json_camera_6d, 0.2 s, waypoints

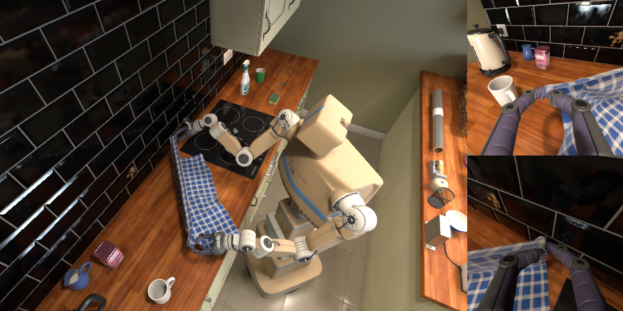R -330 -102 1438, -87 37 31, -10 -76 64, 0, tips 0 -4 146, 0 6 147. L -169 377 1075, -95 17 26, 4 -77 64, 0, tips 0 4 146, 0 -6 147. Camera 2165, 3 -64 -77
{"right": {"position": [-0.330, -0.102, 1.438], "rotation": [-0.477, -0.527, -0.703, -0.099, -0.763, 0.639], "gripper": 0.000, "thumb": [0.000, -0.004, 0.146], "index": [0.000, 0.006, 0.147]}, "left": {"position": [-0.169, 0.377, 1.075], "rotation": [-0.303, -0.621, -0.723, 0.038, -0.766, 0.642], "gripper": 0.000, "thumb": [0.000, 0.004, 0.146], "index": [0.000, -0.006, 0.147]}}

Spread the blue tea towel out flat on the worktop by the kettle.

{"right": {"position": [-0.335, -0.100, 1.438], "rotation": [-0.478, -0.525, -0.705, -0.105, -0.762, 0.639], "gripper": 0.000, "thumb": [0.000, 0.020, 0.130], "index": [0.000, -0.032, 0.120]}, "left": {"position": [-0.193, 0.383, 1.071], "rotation": [-0.296, -0.613, -0.732, 0.003, -0.767, 0.641], "gripper": 0.000, "thumb": [0.000, -0.021, 0.130], "index": [0.000, 0.032, 0.120]}}
